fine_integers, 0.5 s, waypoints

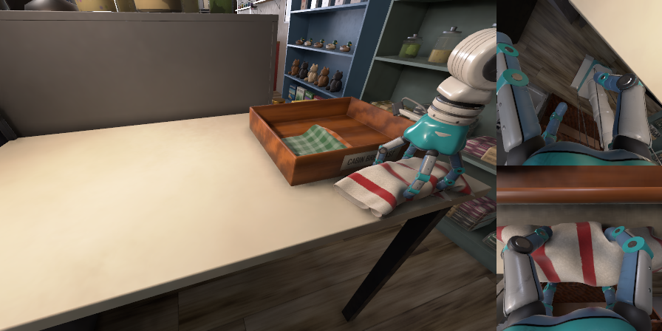R 251 -493 39, 7 -2 -100, -87 -50 -5, 98, tips 0 -55 123, 53 0 123, 0 56 123, -57 0 123. L 323 364 160, 1 -1 -100, 95 -32 1, 58, tips 0 35 123, 97 0 108, 0 -36 123, -96 0 108. Base. Head -31 35. Camera 151 -46 289, 69 -43 -58, -52 -85 0
25147,-49315,3858,-27032,15702,-1069,9790,0,-5543,12303,5279,0,12307,0,5587,12295,-5721,0,12309,32323,36410,15983,25404,18232,-40,5825,0,3547,12272,9650,0,10833,0,-3618,12300,-9649,0,10834,0,0,0,-5493,6179

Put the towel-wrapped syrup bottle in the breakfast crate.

25213,-49323,6166,-27030,15693,-1042,8141,0,-3838,12285,2785,0,12101,0,3127,12190,-3156,0,12207,32331,36444,15975,25399,18229,-40,5824,0,3524,12316,9566,0,10874,0,-3594,12295,-9564,0,10875,0,-3,5,-5493,6179
